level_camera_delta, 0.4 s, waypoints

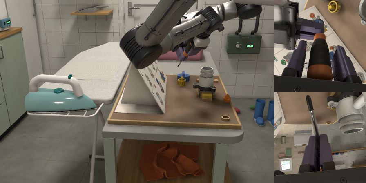R 195 347 1246, 21 74 -64, 95 1 32, 5. L 215 288 1184, -22 72 66, 23 70 -68, 46. Base. Camera 523, -1 38 93, 100 1 0

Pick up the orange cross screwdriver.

R500499500500500500495 L500500501500499500460 B500500500
